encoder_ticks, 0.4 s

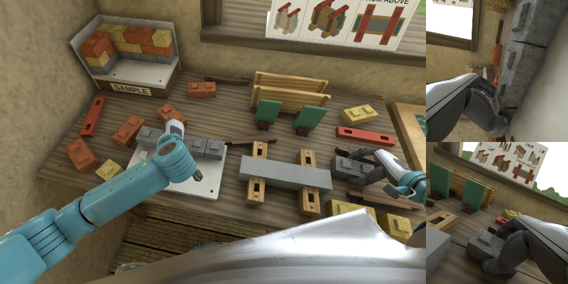R joints -48 24 41 124 52 -37 18, 267 -473 26, 29 22 -93, 84 -52 14, 51, tips 15 13 125, 21 80 126, 4 78 126. L joints 40 13 -71 104 -21 -91 32, 485 55 48, 38 49 -79, -89 43 -16, 47, tips 14 -16 124, 21 -77 125, 4 -79 126. Torso joints 325. Base. Camera 130 -16 547, 52 -12 -84, -23 -97 0
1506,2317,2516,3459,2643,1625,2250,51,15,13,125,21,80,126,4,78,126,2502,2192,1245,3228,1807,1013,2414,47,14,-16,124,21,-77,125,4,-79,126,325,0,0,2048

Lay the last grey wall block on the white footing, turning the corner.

1506,2317,2515,3458,2643,1626,2249,34,16,32,122,21,67,124,4,70,124,2496,2190,1240,3216,1799,1022,2421,33,14,-53,113,20,-53,119,4,-66,122,326,0,0,2048
